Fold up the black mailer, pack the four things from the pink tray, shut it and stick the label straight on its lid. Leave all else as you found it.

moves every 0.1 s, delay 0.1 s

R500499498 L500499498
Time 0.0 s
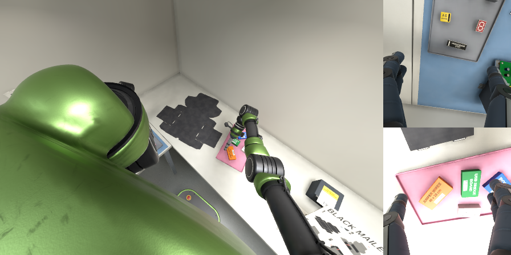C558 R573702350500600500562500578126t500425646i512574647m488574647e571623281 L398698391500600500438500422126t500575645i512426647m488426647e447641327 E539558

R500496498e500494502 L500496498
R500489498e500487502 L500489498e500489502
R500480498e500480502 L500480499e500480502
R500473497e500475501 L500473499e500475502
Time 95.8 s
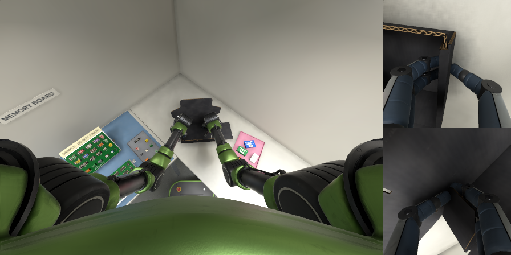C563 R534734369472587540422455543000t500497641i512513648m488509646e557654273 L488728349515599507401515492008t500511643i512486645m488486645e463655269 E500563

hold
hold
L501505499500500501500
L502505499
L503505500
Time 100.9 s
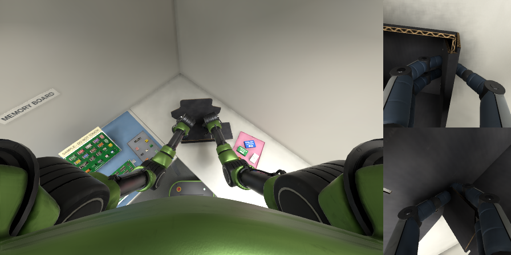C563 R535734368472587540422455543000t500497641i512513648m488509647e557655273 L490729349511599507401512492016t500518645i512485645m488485646e464654270 E500563

L505501500t500501499i500496500m500495500
L505501500499500501500t500507500i500489501m500489501
Lt500504500i500491501m500491501
L502500500500500499500t500503501i500492501m500493501
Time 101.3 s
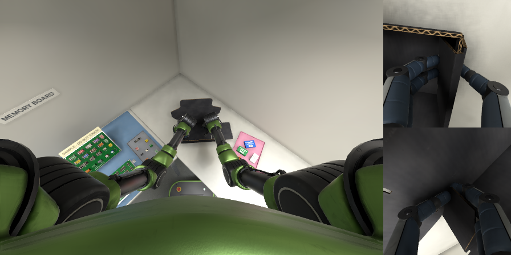C563 R535734368472587540422455543000t500497641i512513648m488510647e557655273 L491729349510599506401511492029t500524645i512478646m488478646e465654271 E500563

L499499499500500497500t500502501m500499501
L497498499501500496500t500493498i500507498m500508498
L496498499500500496500t500483494i500515496m500516495
L496497499500500496500t500476490i500520494m500520493
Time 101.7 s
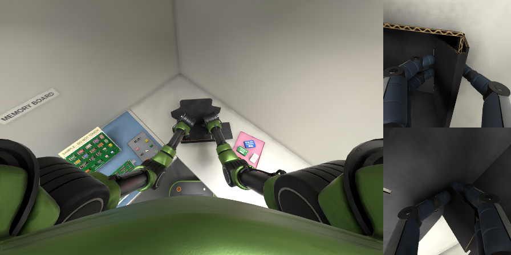C563 R534734368471587539422455543000t500497641i512513648m488510647e557655273 L490729349513599507401514492031t500524645i512476646m488476647e464654271 E500563

L496496500500500495500t500480492i500515496m500515495
L497495500501501495500t500482493i500512497m500512497
L497494500501501494500i500511497m500512497
L496495499501500494500t500484494i500513496m500513496
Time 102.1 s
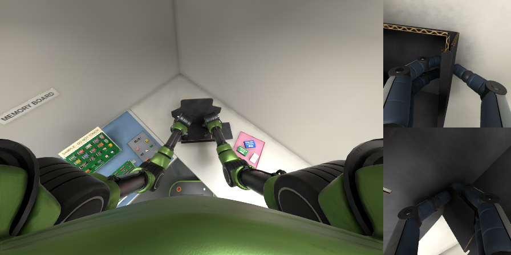C563 R535734368471587539422455543000t500497641i512513647m488509647e557655273 L489729349518598507402519493014t500516642i512484645m488484645e463655269 E500563

L496496500501500495500i500514495m500514495
L496497500501500496500t500485494i500515494m500515494
L496498499500500497500t500485494i500516494m500517493
L497498499500500497500
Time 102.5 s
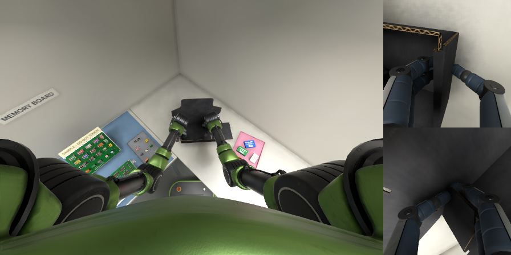C563 R534733368470587539422454543000t500497641i512514647m488509647e557655273 L488728349524597508403525493013t500514642i512484645m488484646e461656267 E500563

L497499499
L498500499500500502500
L499502499499500507500
L500502499499499510500
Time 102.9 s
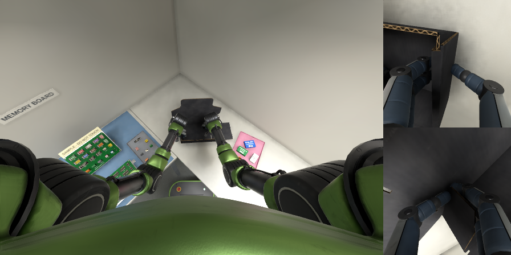C563 R534734368470587539422454543000t500497641i512514648m488509647e557655273 L488728349525597507404525493012t500513642i512484646m488484646e460656266 E500563

L500503499499499511500
hold
L499500499500500505500
hold
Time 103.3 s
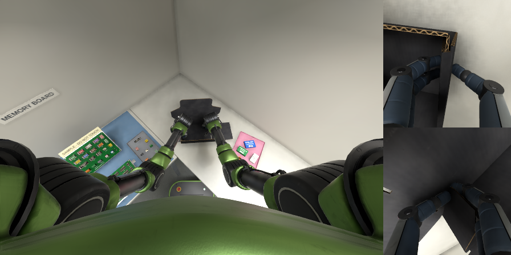C563 R534734368471587539422455543000t500497641i512514648m488510647e557655273 L488730349515599507402515492012t500514643i512485645m488485645e463655269 E500563

hold
hold
L499500498500500502500
L500500498500499503500
L501501497499499504500
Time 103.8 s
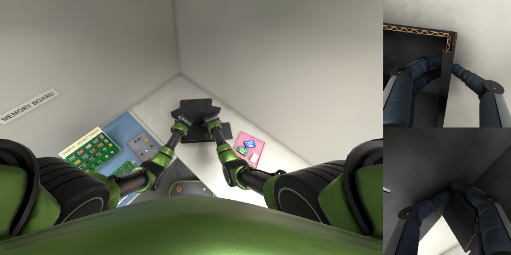C563 R534734368471587539422455543000t500497641i512514648m488510647e557655273 L488730349514599507401514492012t500514643i512485645m488485645e463655269 E500563

L501502497499499505500t500487494i500514494m500514494
L501503497499500505500t500489496i500512495m500512496
L501505497499500505500t500490497i500510496m500510497
L501508497499500506500t500491497i500509497m500509497
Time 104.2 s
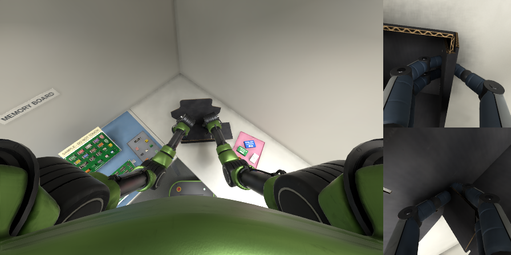C563 R534734368471587539422455543000t500497641i512514648m488510647e557655273 L489730349509599506401510492012t500515643i512486645m488486645e465654270 E500563

L501511497499500507500t500487495i500510496m500510496
L500512497499500506500t500484493i500512495m500512495
L499511497t500482492i500512496m500513496
L498510497
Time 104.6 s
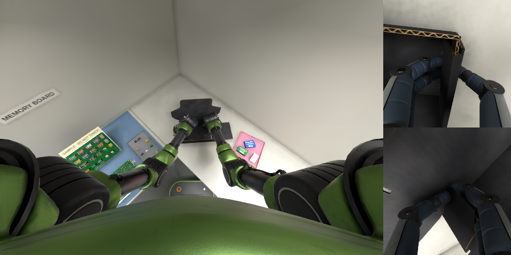C563 R534734368472587540422455543000t500497641i512513648m488510647e557654274 L489730349502600506400503491011t500515643i512487643m488487644e467654273 E500563

L497510497m500512496
L497510497499500500500
L496510497499500499500
L496509497499500496500
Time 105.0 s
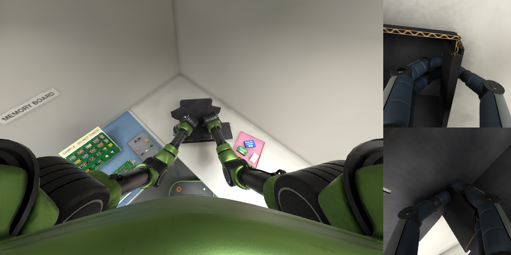C563 R534734369471587540422455543000t500497641i512514648m488510647e557654274 L489730349502600506400502491010t500514643i512487643m488487644e467653274 E500563

L496509496500500493500
L496509496500500490500
L495509496500501489500
L496509496500501489500
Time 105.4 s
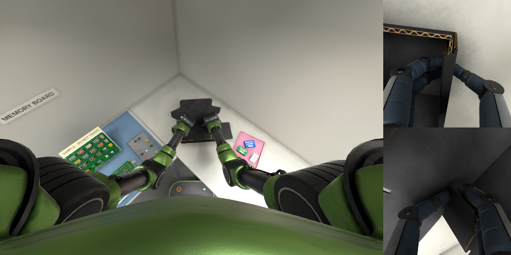C563 R534734369471587539422455543000t500497641i512514648m488510647e557654274 L488730349511599507401511492010t500513642i512486644m488486644e464654271 E500563

L496508497500501489500
L497508496500500489500
L497508497500500490500
L498507497500500493500
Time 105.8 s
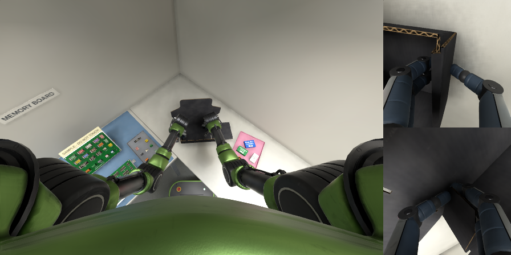C563 R534734368471587539422455543000t500497641i512514648m488510647e557654274 L488731349523597508403523493009t500511641i512485645m488485645e461656268 E500563

L498507497
Lt500489495i500516494m500517493
hold
hold
L500504497499500502500
